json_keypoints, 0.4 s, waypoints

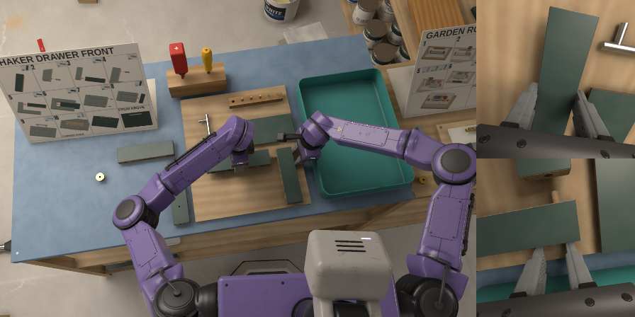R 507 -77 888, -1 14 -99, 99 13 1, 30. L 492 115 910, -1 0 -100, 99 11 -1, 49. Base. Camera 86 125 2066, 33 -1 -94, -4 -100 0
{"right": {"points": [508.1, -94.1, 1007.2, 481.8, -80.6, 888.2, 531.7, -73.9, 888.5]}, "left": {"points": [493.3, 115.1, 1029.6, 526.2, 118.9, 909.1, 457.2, 111.5, 910.0]}, "base": [0.0, 0.0, 0.000]}

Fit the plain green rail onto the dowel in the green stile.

{"right": {"points": [507.9, -93.5, 1007.2, 481.6, -80.0, 888.3, 531.4, -73.4, 888.6]}, "left": {"points": [494.5, 108.4, 1011.4, 523.0, 112.0, 891.2, 464.1, 104.3, 891.7]}}
